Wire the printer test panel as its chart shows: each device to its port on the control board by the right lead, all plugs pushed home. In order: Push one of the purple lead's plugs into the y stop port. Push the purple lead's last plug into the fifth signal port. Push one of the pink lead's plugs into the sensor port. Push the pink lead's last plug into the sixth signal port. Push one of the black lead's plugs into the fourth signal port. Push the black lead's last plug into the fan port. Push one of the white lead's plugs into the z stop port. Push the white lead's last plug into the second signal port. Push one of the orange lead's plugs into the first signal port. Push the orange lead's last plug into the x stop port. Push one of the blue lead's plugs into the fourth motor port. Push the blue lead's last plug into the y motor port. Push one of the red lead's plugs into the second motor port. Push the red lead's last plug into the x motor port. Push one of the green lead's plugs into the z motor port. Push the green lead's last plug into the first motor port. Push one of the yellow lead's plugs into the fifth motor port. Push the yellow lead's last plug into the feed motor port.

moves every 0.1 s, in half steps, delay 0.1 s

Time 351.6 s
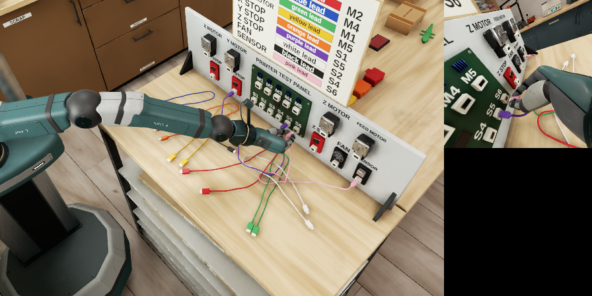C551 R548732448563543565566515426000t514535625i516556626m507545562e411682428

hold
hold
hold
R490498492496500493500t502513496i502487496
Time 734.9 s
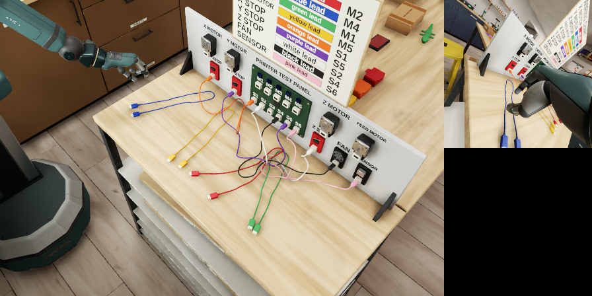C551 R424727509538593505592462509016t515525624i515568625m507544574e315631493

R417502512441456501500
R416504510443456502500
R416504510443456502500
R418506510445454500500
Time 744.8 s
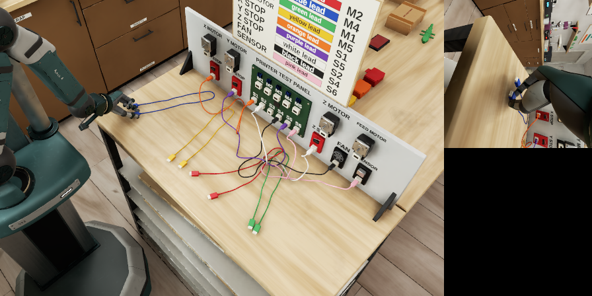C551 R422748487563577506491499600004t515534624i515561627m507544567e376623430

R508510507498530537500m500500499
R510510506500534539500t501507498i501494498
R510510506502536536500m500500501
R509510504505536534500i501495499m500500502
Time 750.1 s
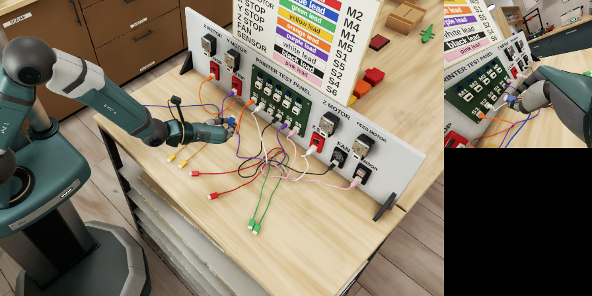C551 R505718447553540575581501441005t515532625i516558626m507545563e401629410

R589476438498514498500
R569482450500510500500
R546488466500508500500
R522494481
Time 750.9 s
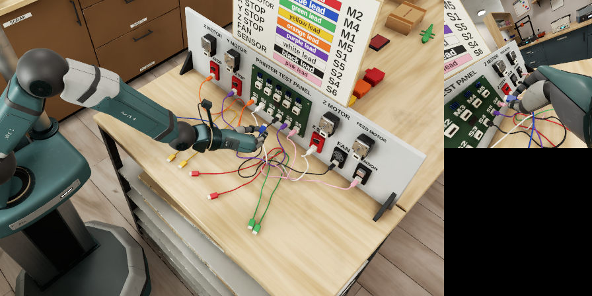C551 R524712435560540569575500434005t515532625i516558626m507545563e407633406

hold
R500500500
R502500500
hold
hold
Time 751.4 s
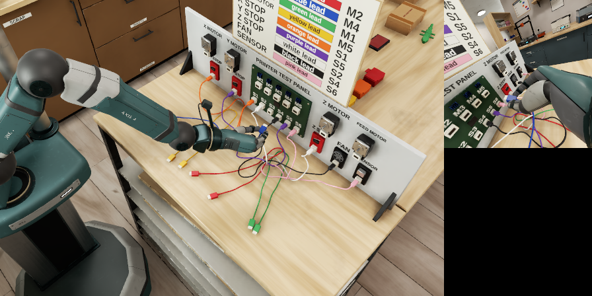C551 R524713434560540569575500434005t515532625i516558626m507544565e407633406

hold
B497500500
B487500499
Rt500507498m499500501 B472500497
B457500496
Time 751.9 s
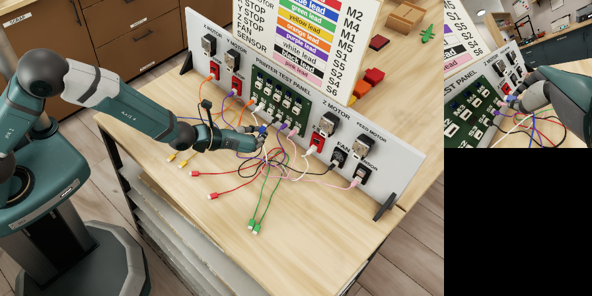C551 R523713435560540569575500434005t515532625i516558626m507544565e406633407

B447500496
B441500495
B439500494
B440500494
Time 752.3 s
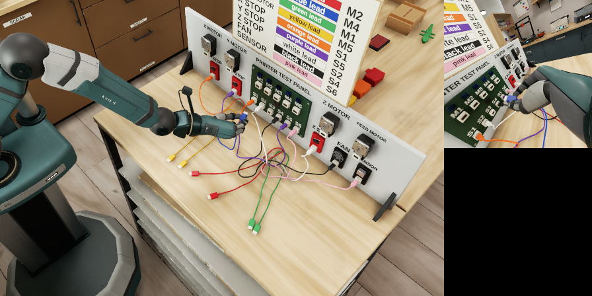C551 R509713448561540568575500433005t515532625i516558626m506544566e391633421

B447500495
B457500495
B471500497
B486500499
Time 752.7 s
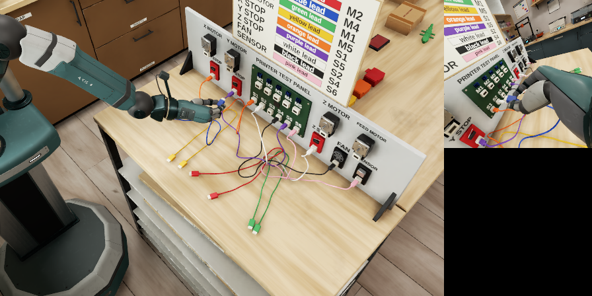C551 R493712462562540567574500432005t515532625i516558626m506544566e376633436

hold
hold
hold
hold
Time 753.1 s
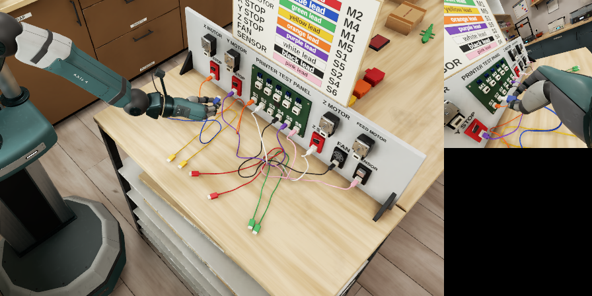C551 R491713463562540567573500432005t515532625i516558626m506544566e373633438

B500500500
R502500498
R515500493500502500500
R533500485
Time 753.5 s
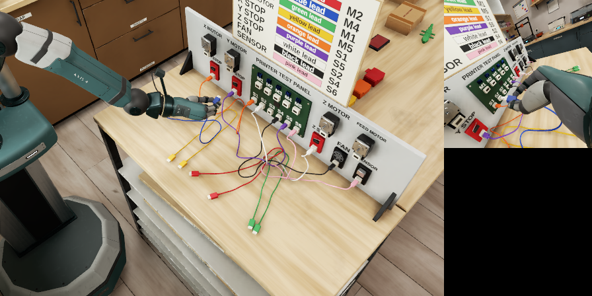C551 R491713464562540567573500432005t515532625i516558626m506544566e373633438

R560500473500506502500
R582498462500508502500
R597498454500508500500t501508498i501491497
R602498451500508500500t501510498i501490497
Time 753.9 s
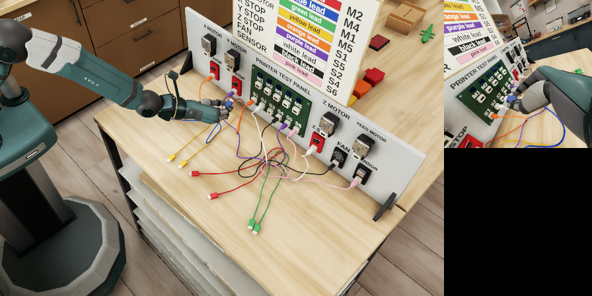C551 R500712460564540566571501430005t515532625i516558626m506544566e379639437

R604498451502508502500t501511497i502489496m500500499
R600498454502508502500t501512497i502488496m500500498
R587506477500504500500t501513496i502487495
R573512505500500498500t501515496i502486495
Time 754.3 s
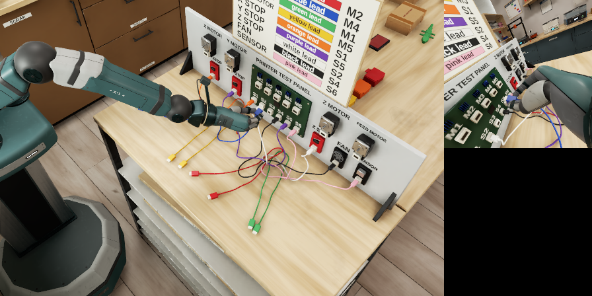C551 R522712451567541562567502426005t515532625i516558626m506544565e391653435

R551510518500498498500m500501499
R532506518500498500500i502487495
R522502516500498500500t502513496i502489496
R518500515t501509497i501492497
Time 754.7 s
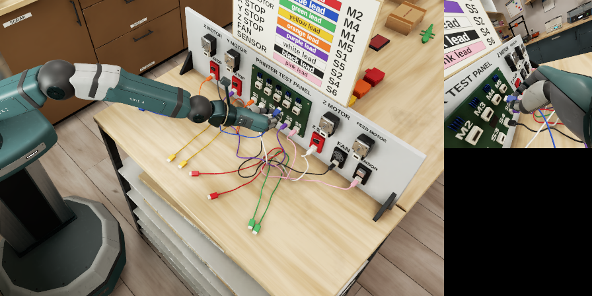C551 R535714453566541562568502426005t515532625i516557626m506545564e397666436

R512500510500498498500t501508498i501493498m500499501
hold
Rm500499502
hold
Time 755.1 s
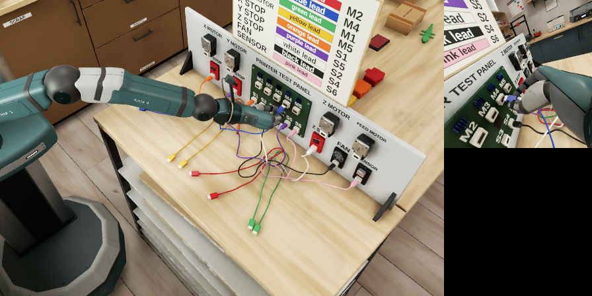C551 R539714456566541563569502427005t515532625i516558626m506545564e399670437

hold
R503502503
R506504507
R506504507
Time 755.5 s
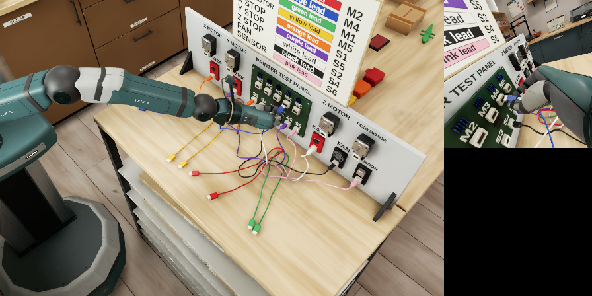C551 R539714456566541563569502427005t515532625i516558626m506544565e399670437

hold
R502500502
hold
R502500502500500500500
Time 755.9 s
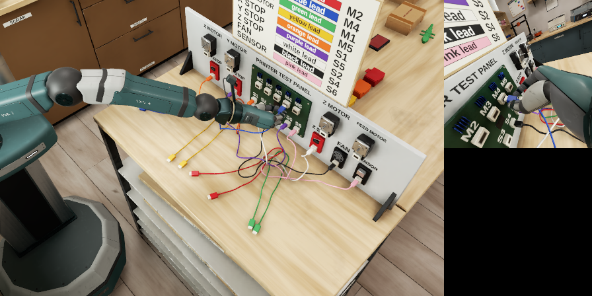C551 R540715457566541564569502428005t515532625i516558626m506544565e400672437

R502498502
Ri501491497m500500501
Rt502509498i502490497m501500500
Rt502510497i502489496m500500499
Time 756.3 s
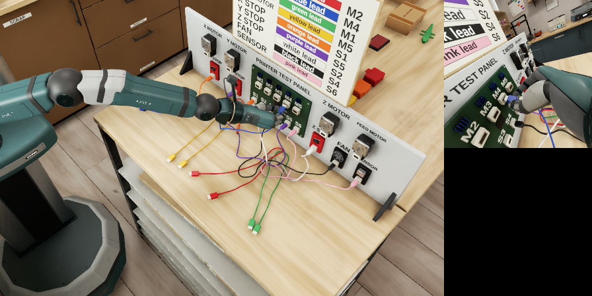C551 R540715457566541564569502428005t514532625i516558626m506544565e400673437

Rt502512497i502488496m500501498
Rt502513496i502487495
Rt503515496i502486495
Rm500500499
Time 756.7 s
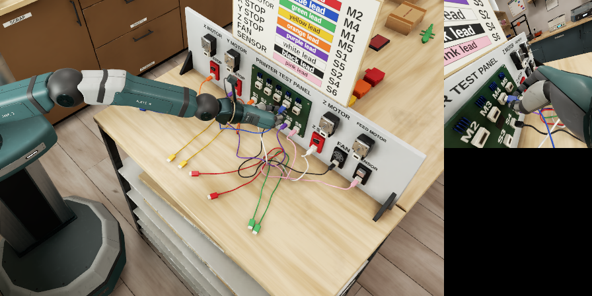C551 R540715457566541564569502428005t514532625i516558626m506545564e400673437

R502498502502500502500t503516495
R502496502505502503500
R502496500505502503500
R500494500505502503500i503485495
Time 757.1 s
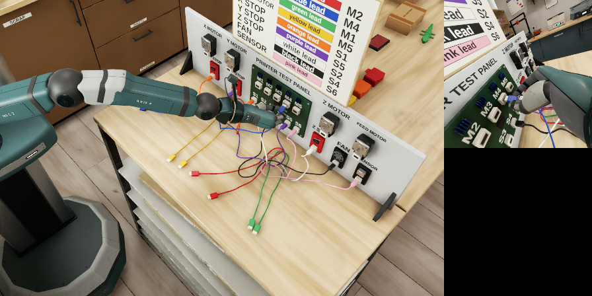C551 R540715457565540564568504427004t513533625i516558626m506545563e400673437

R500494502505502503500
R502494502503502503500
R503494503503502503500
R503494503505502503500t505514496
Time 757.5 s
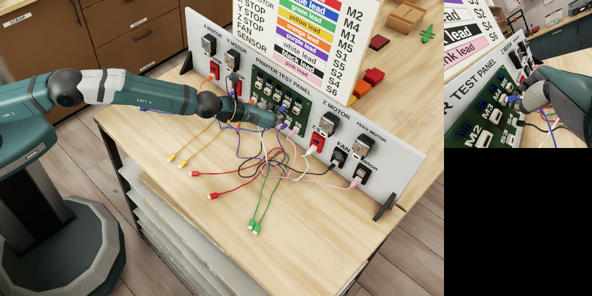C551 R540714457565540564568508427004t513533624i517558626m506545563e400673437

R503494505505502503500
R504496507503500503500
R504496509503500503500
R505496511504500501500
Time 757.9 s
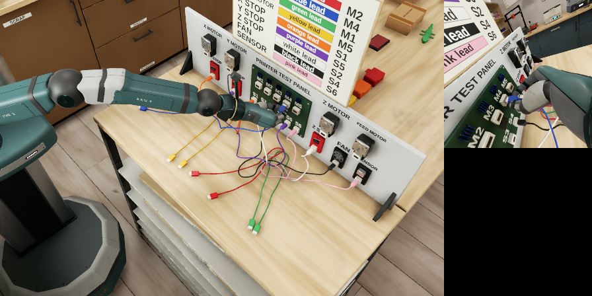C551 R540714457564541565567512426004t512533624i517558626m506545563e400673437

Rt507514496
R504498507502500500500
hold
hold
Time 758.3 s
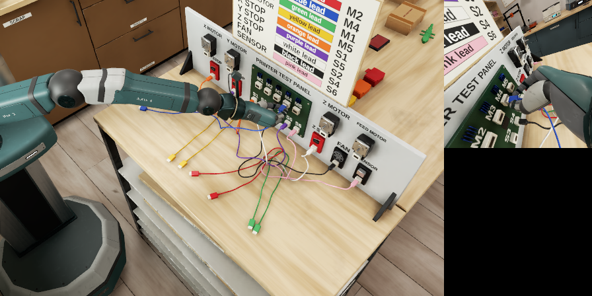C551 R541714458564540565566514426003t512534624i517558626m506545563e400674438

R502498510505502505500t509521493i503476490
R501498514510504508500t510530487i505468483
R503500514508502507500t510530487
R505500513502500502500
